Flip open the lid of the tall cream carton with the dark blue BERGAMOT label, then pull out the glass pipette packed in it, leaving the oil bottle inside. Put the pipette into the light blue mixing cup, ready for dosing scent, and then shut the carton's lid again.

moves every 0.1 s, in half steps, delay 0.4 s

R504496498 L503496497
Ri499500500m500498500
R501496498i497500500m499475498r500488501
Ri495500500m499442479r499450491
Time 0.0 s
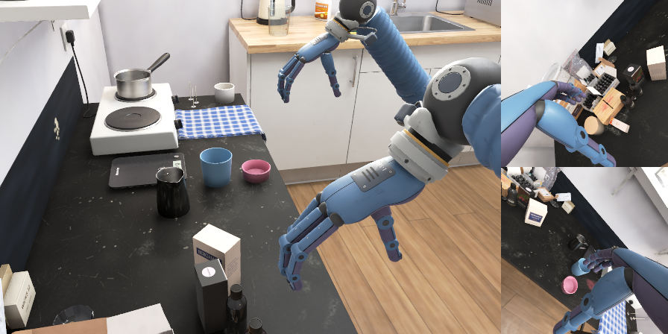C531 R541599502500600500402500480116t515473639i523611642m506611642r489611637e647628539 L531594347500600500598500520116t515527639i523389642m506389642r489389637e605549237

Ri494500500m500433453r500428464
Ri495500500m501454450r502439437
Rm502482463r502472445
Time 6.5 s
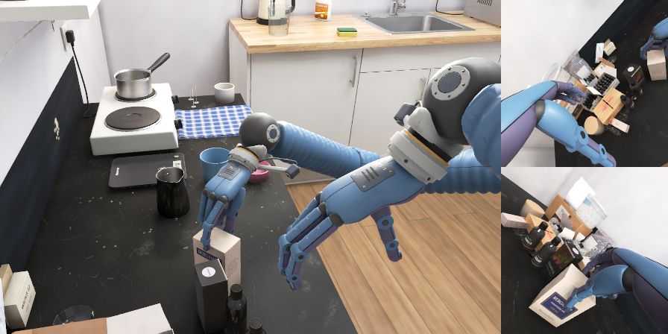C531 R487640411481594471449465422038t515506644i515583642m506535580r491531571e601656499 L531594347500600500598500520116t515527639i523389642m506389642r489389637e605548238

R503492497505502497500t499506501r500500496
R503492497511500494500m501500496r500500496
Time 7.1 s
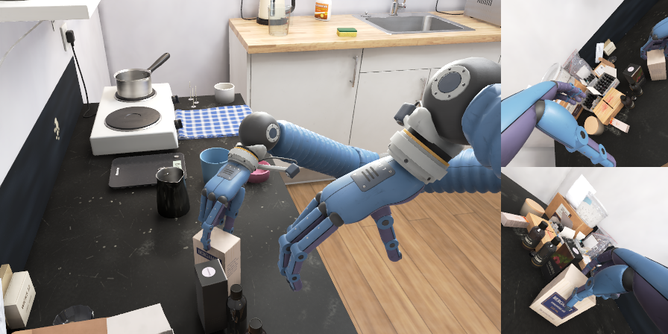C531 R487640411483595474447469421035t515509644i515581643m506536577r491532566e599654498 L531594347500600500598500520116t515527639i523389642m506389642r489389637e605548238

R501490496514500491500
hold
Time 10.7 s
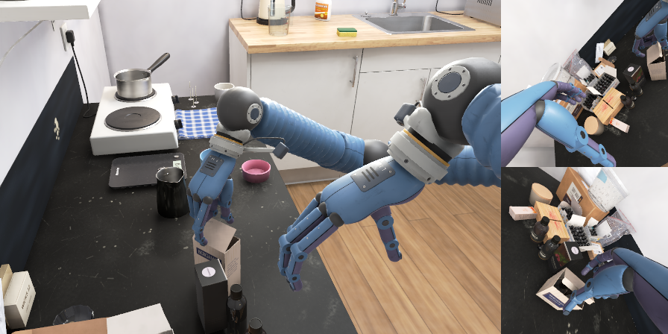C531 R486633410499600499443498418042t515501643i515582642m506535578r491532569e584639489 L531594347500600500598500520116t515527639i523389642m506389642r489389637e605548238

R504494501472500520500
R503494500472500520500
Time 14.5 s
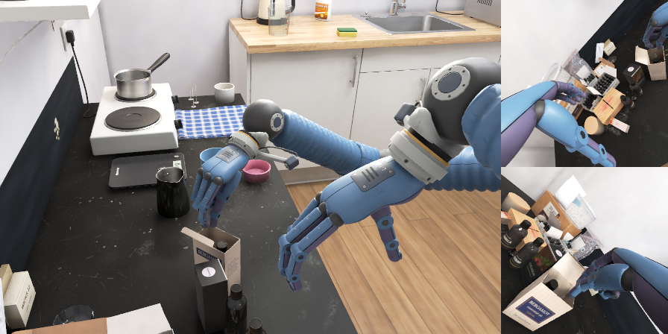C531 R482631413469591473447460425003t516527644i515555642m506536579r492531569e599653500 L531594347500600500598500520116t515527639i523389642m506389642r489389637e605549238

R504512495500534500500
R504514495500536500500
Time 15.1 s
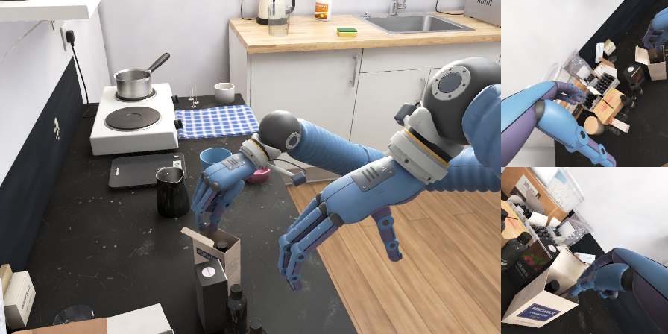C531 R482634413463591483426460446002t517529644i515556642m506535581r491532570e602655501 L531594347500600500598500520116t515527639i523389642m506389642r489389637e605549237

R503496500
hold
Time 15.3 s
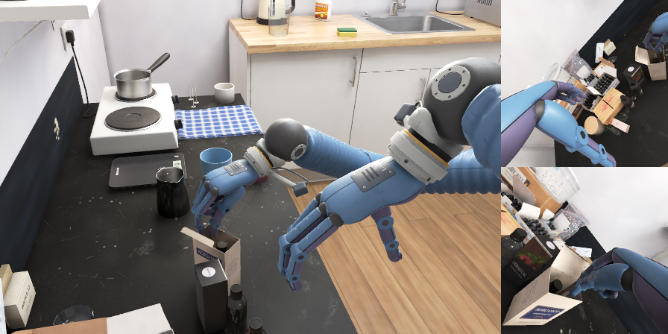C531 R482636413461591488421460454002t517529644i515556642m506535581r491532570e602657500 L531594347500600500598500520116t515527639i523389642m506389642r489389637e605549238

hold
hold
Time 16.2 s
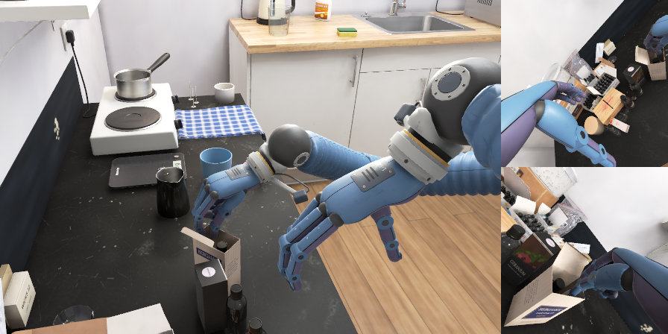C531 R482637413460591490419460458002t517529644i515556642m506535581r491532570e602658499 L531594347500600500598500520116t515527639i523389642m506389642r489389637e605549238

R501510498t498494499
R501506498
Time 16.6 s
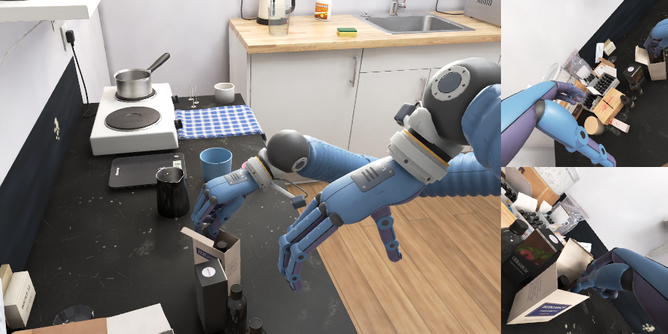C531 R481641414460591490419460458000t517533644i515556642m506535581r491532570e603660499 L531594347500600500598500520116t515527639i523389642m506389642r489389637e605549238

hold
Rt499498499i500498501
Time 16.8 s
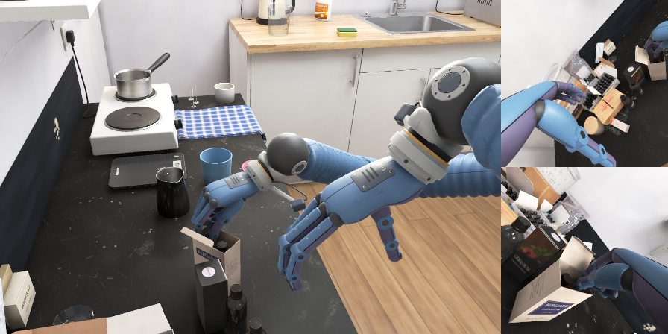C531 R481642413460591490419459458000t517531644i515556642m506535581r491532570e604660499 L531594347500600500598500520116t515527639i523389642m506389642r489389637e605549238

hold
R501498498501500496500i500497500
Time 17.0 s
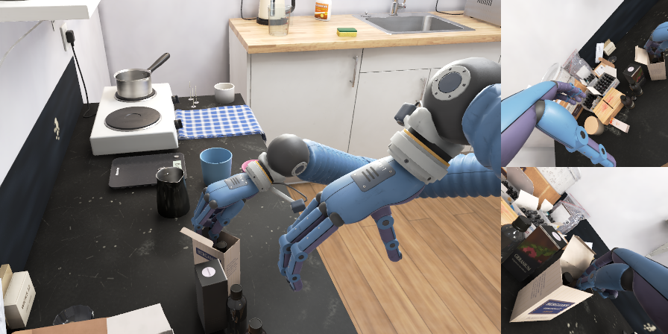C531 R481643413460591490419459458000t517531644i515556642m506535581r491532570e604661499 L531594347500600500598500520116t515527639i523389642m506389642r489389637e605549238

R501496498505502488500
R501492498505502488500t498501499i500498499
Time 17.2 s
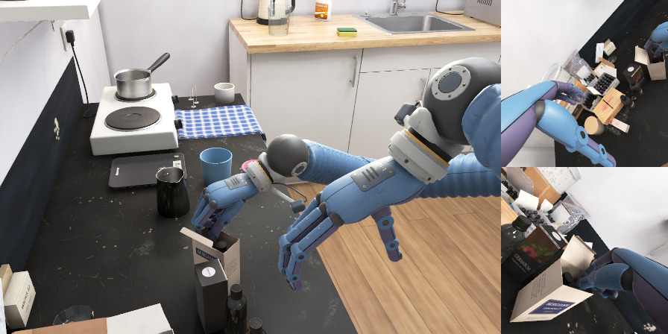C531 R481643413460591490419459458000t517531644i515556642m506535581r491532570e604661499 L531594347500600500598500520116t515527639i523389642m506389642r489389637e605549238

Rt498503499i500496499m500500498r500500499
R501496498501500498500m500500497r500500497
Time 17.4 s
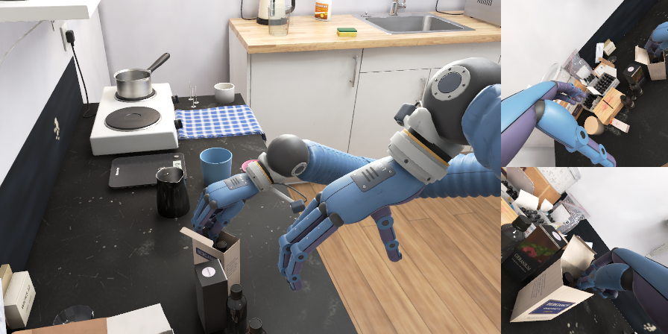C531 R481643414460591490419460458000t517532644i515554643m506535581r491532570e604661499 L531594347500600500598500520116t515527639i523389642m506389642r489389637e605549238

Ri500496499m500500497
Rm500500497r500500497
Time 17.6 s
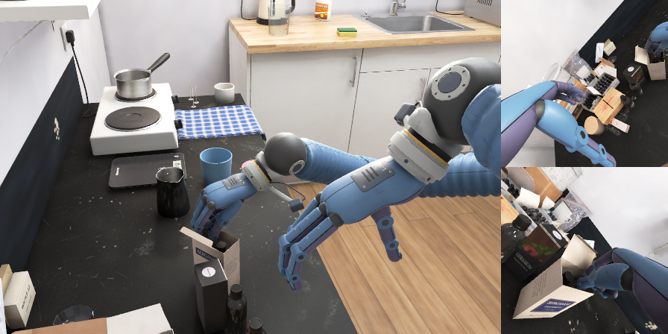C531 R481643414464593492417464458000t517532644i515553642m506535581r491532570e603660499 L531594347500600500598500520116t515527639i523389642m506389642r489389637e605549238

Rt499502500m501499496
R504492498r500501499
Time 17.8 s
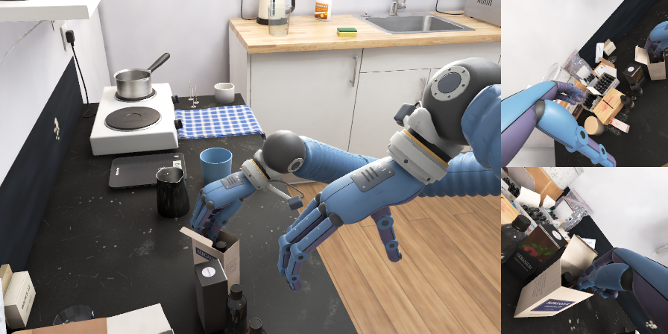C531 R481643414466594492416466457000t517534644i515553642m506535581r491532570e601659498 L531594347500600500598500520116t515527639i523389642m506389642r489389637e605549238

R504490498
R501486498
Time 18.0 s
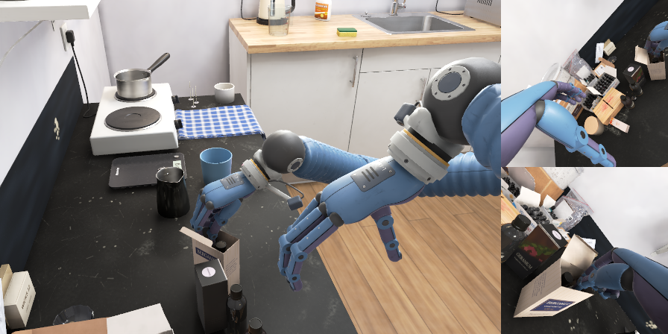C531 R481643414466594493416466457000t517534644i515552642m506536580r491532567e601659498 L531594347500600500598500520116t515527639i523389642m506389642r489389637e605549238

R501482498
R501476498501500496500
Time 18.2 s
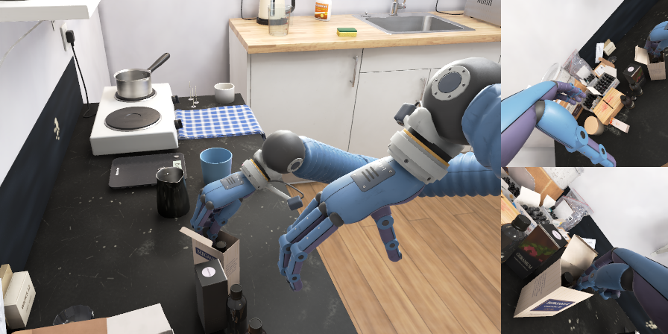C531 R481643414466594493416466457000t517534644i515552642m507535579r491532566e601659498 L531594347500600500598500520116t515527639i523389642m506389642r489389637e605549238

R501470498501500490500
R500470497499500492500
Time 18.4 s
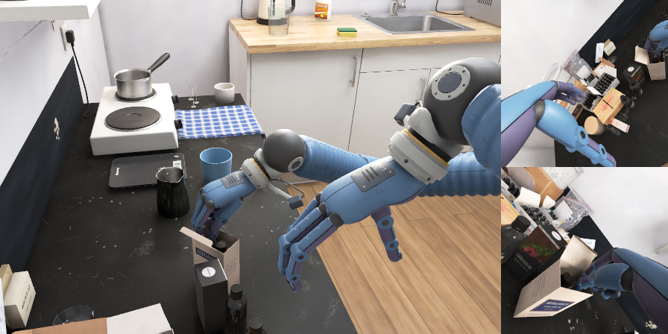C531 R481642414466594493416466457000t517533644i515552642m507535578r491533566e601658498 L531594347500600500598500520116t515527639i523389642m506389642r489389637e605549238

hold
R503492500
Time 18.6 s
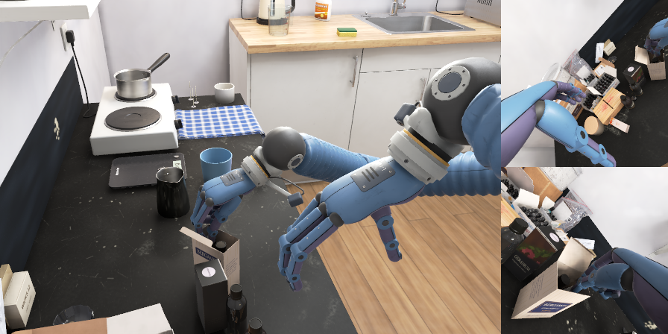C531 R481641414466594493416466457000t517533644i515552642m507535578r491533566e601658498 L531594347500600500598500520116t515527639i523389642m506389642r489389637e605549238

hold
hold
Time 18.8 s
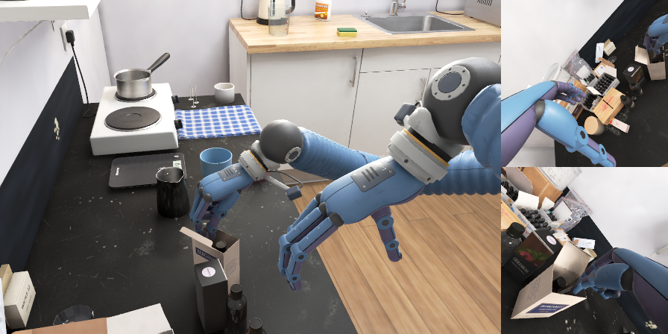C531 R481638414470595493415470457000t517533644i515552642m507535578r491533566e598656497 L531594347500600500598500520116t515527639i523389642m506389642r489389637e605549238

hold
R500474497502502491500t498503500m500499497
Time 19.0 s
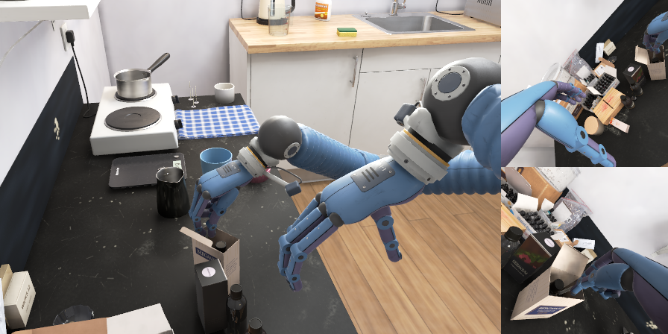C531 R481637413470595492415470457000t517533644i515552642m507535578r491533566e597655496 L531594347500600500598500520116t515527639i523389642m506389642r489389637e605549238

R497450497502502483500t499504500i501496499m500500496r500500499
R495430496500500479500r500500498
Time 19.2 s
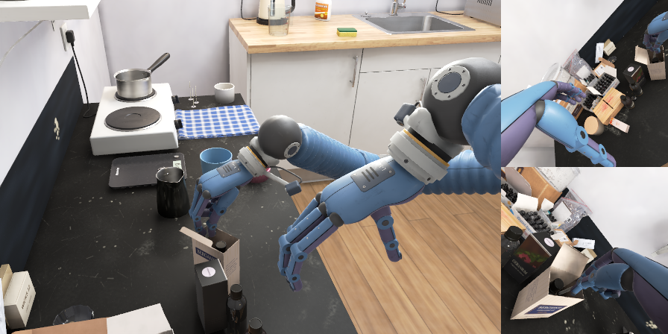C531 R481637414470595492415470457000t517533644i515552642m507535578r491533566e597655496 L531594347500600500598500520116t515527639i523389642m506389642r489389637e605549238

R497424497500500479500m500500496
R500418497502500486500i500496498m500500496
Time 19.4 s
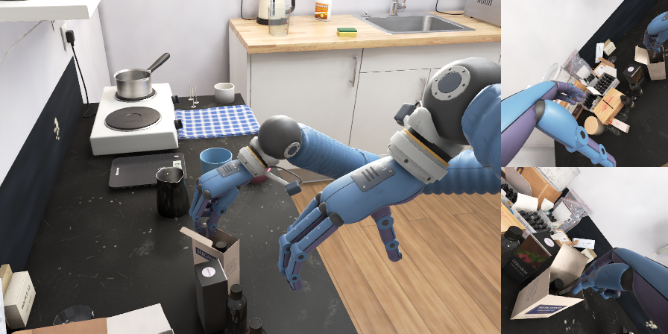C531 R481637414471595493414471457000t517533644i515552642m507535578r491533566e597655496 L531594347500600500598500520116t515527639i523389642m506389642r489389637e605549238

R501416498
R503422500e477460487
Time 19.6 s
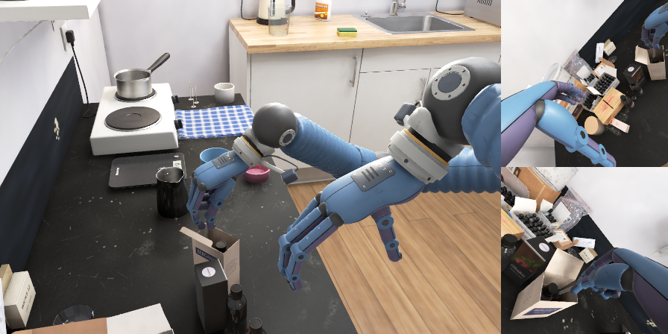C531 R481631414478597493412477458000t517534644i515551642m507535578r491533566e593651494 L531594347500600500598500520116t515527639i523389642m506389642r489389637e605549238

R503432503
R503444524499498502500
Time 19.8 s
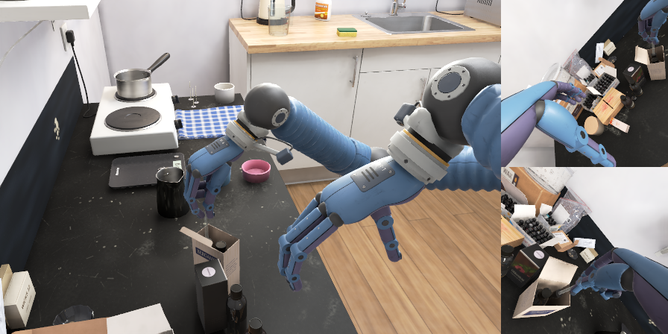C531 R481623413485599493411484458000t517534644i516551643m506535577r492533564e588646491 L531594347500600500598500520116t515527639i523389642m506389642r489389637e605549238

R503458551499496502500
R502470582497494503500
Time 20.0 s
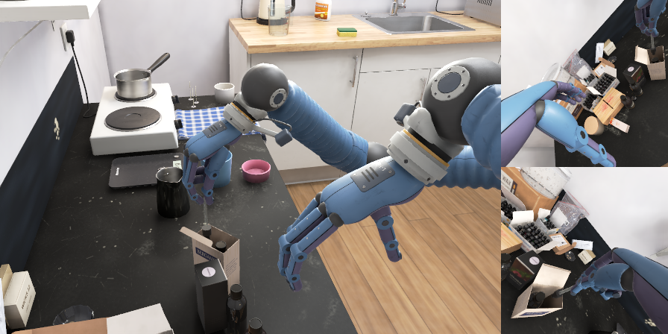C531 R481615414487599494411485458000t517534644i515551642m506536577r492533564e584641489 L531594347500600500598500520116t515527639i523389642m506389642r489389637e605549238

R504478599497494503500
R504486607497492503500
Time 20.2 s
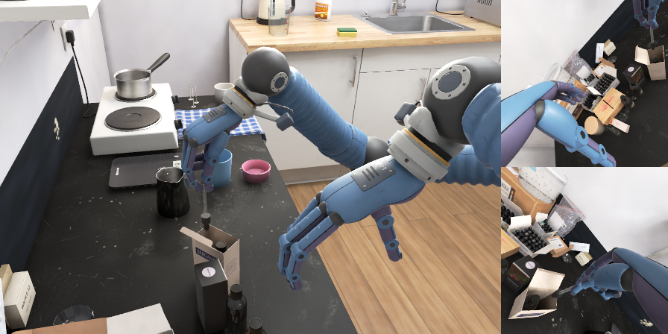C531 R481608414486599494411485458000t517534644i515551642m506536576r492533564e582637488 L531594347500600500598500520116t515527639i523389642m506389642r489389637e605548238

R504490607499492504500
R504494607499492504500
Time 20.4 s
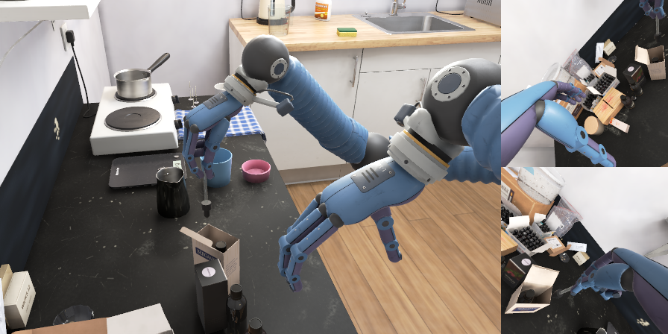C531 R481605421486599493412484456000t517534644i515551642m506536576r492533564e583635490 L531594347500600500598500520116t515527639i523389642m506389642r489389637e605548238

R504498607499492504500
R504500607497492503500
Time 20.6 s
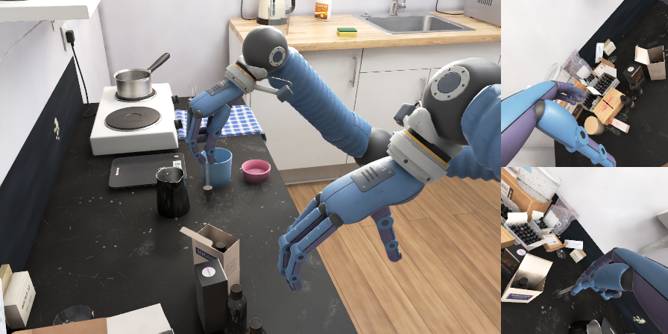C531 R481603435485598491413482453000t517534644i515551642m506536576r492533564e589634498 L531594347500600500598500520116t515527639i523389642m506389642r489389637e605548238

R504504607499492502500
R504506607500494503500
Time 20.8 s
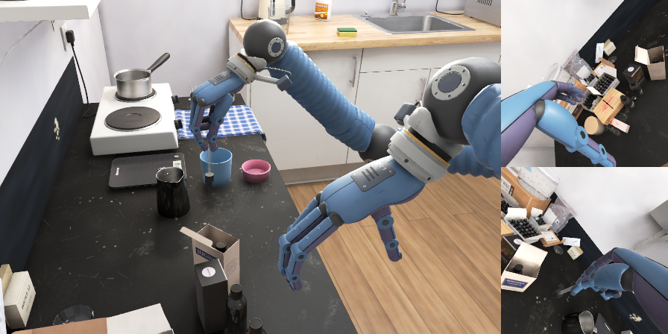C531 R481603444484598490415481451000t517534644i515551642m506536576r492533564e591634501 L531594347500600500598500520116t515527639i523389642m506389642r489389637e605548237

R504508607499494504500
R504512607497492503500
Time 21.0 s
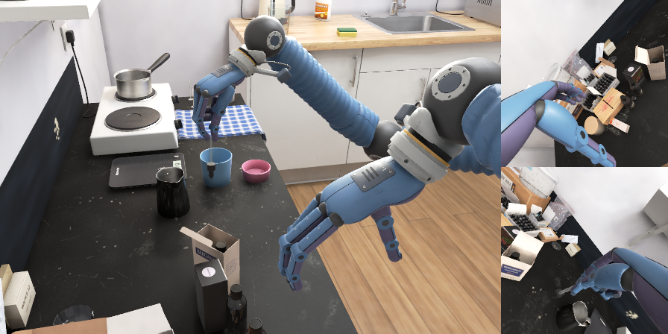C531 R481603455482598489417479449000t517534644i515551642m506536576r492533564e596633506 L531594347500600500598500520116t515527639i523389642m506389642r489389637e605548237

R504514607499492502500
R504518605500492503500
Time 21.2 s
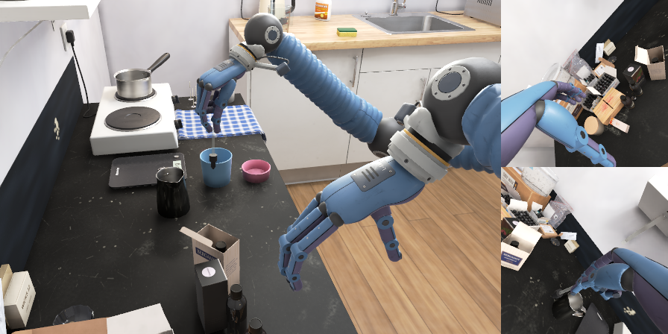C531 R481604467482598488418479447000t517534644i515551642m506536576r492533564e600633510 L531594347500600500598500520116t515527639i523389642m506389642r489389637e605548237

R504520602499492504500
R503524593499494504500
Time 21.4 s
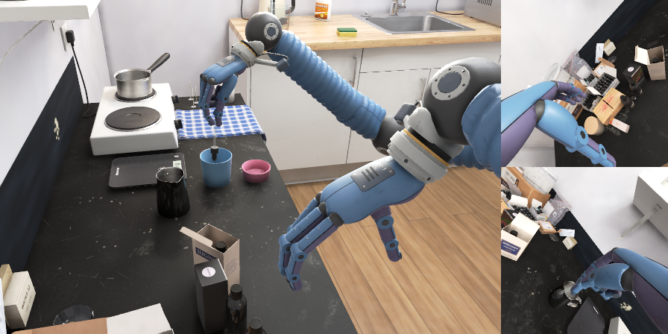C531 R482606479481597486420477445000t517534644i515551642m506536576r492533564e604633514 L531594347500600500598500520116t515527639i523389642m506389642r489389637e605548237

R504526583500494503500
R504522565
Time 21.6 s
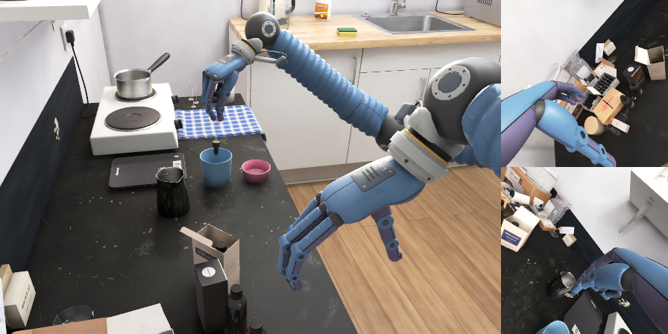C531 R482608490481597485422476443000t517534644i515551642m506536576r492533564e607632517 L531594347500600500598500520116t515527639i523389642m506389642r489389637e605549237

R504518546500496500500
R503508524
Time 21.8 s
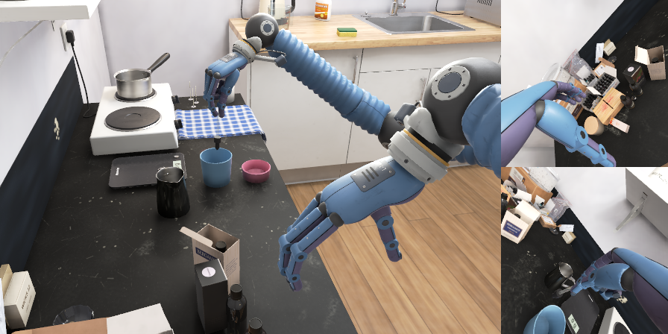C531 R482610501480597484424474440000t517534644i515551642m506536576r492533564e609632519 L531594347500600500598500520116t515527639i523389642m506389642r489389637e605549237

hold
hold
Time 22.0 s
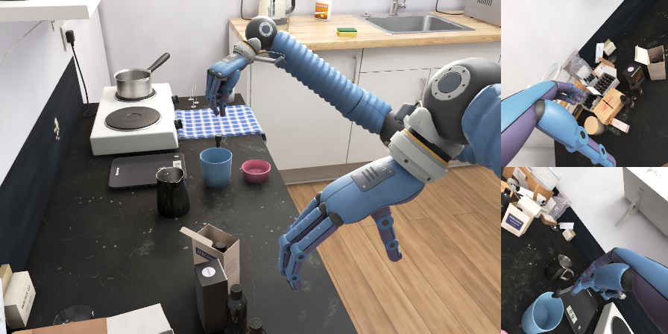C531 R482614510479596483425473439000t517534644i515551642m506536576r492533564e611632520 L531594347500600500598500520116t515527639i523389642m506389642r489389637e605549237

hold
hold
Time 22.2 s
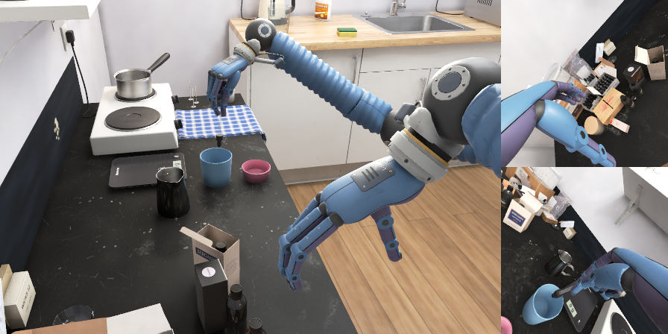C531 R482616514480596482426473438000t517534644i515551642m506536576r492533564e612632520 L531594347500600500598500520116t515527639i523389642m506389642r489389637e605549237

R505516494499500502500
R507538492
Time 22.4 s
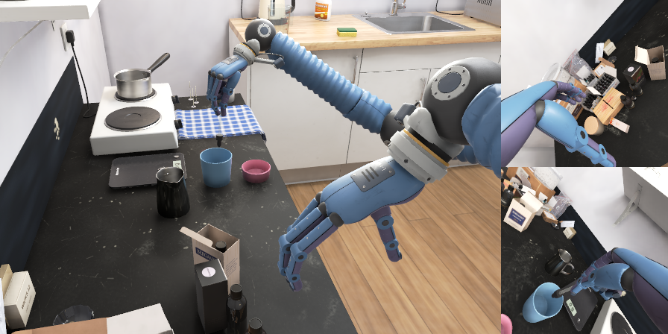C531 R482616514480596483426473438000t517534644i515551642m506536576r492533564e612631520 L531594347500600500598500520116t515527639i523389642m506389642r489389637e605549237

R507560495499500504500e524536506
R506566500498500506500e527538505
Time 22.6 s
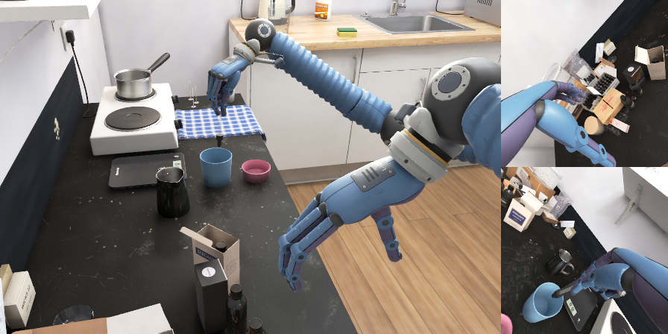C531 R482616514480596483426473438000t517534644i515551642m506536576r492533564e612631520 L531594347500600500598500520116t515527639i523389642m506389642r489389637e605549237

R507568501496500505500e524540503
R507562501496500505500e521540497
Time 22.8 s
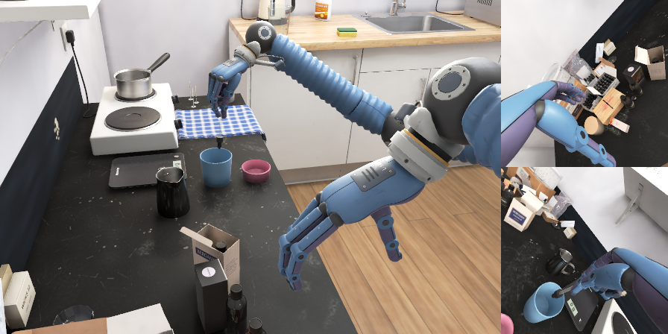C531 R482619514479596482426473438000t517534644i515551642m506536576r492533564e612632521 L531594347500600500598500520116t515527639i523389642m506389642r489389637e605548237

R507552501495500506500e517536496
R507538504495500506500
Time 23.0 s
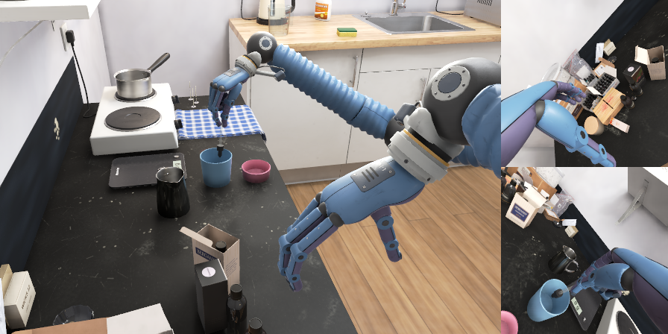C531 R483626513478596482427471438000t517534644i515551642m506536576r492533564e615636522 L531594347500600500598500520116t515527639i523389642m506389642r489389637e605549237

R506526502
R503514500
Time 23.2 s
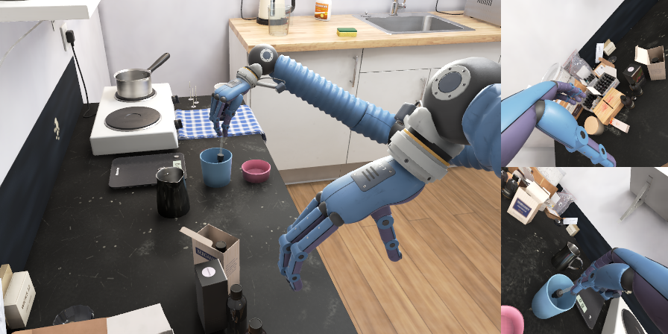C531 R483633514476595480427469439000t517534644i515551642m506536576r492533564e619640523 L531594347500600500598500520116t515527639i523389642m506389642r489389637e605549237

R503506497
R504502498t499503500i500497499
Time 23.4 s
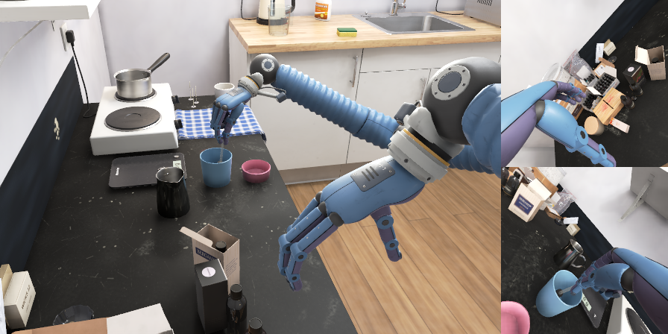C531 R483639514474594478428466439000t517534644i515551642m506536576r492533564e622644523 L531594347500600500598500520116t515527639i523389642m506389642r489389637e605549237

Rt500501500i500499500m500500499
Rt500499500i500501500m500500499
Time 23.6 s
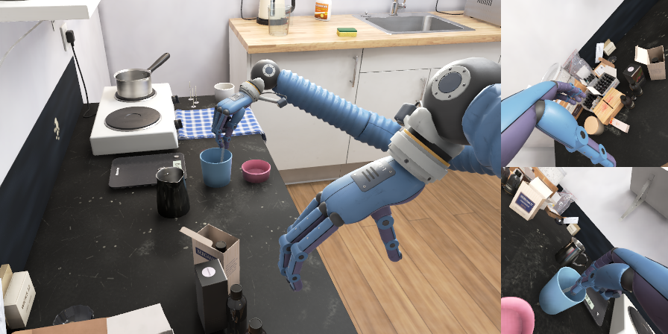C531 R483642514473594478428465440000t517534644i515551642m506536576r492533564e623646523 L531594347500600500598500520116t515527639i523389642m506389642r489389637e605549237

Rm500500499
Rt499499500i500501499m500500499
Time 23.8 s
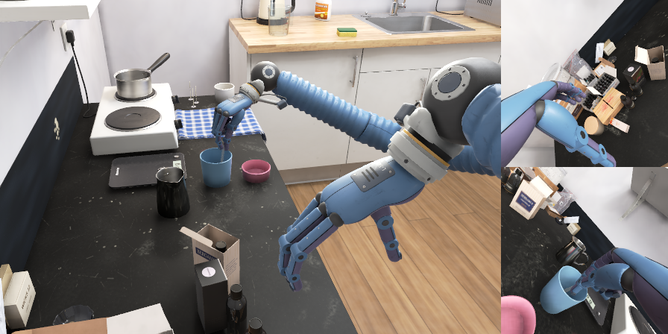C531 R484643514473594478428465440000t517534644i515551642m506536576r492533564e624646523 L531594347500600500598500520116t515527639i523389642m506389642r489389637e605549237

Rt499498500i500501500
Rt499496501i500503500
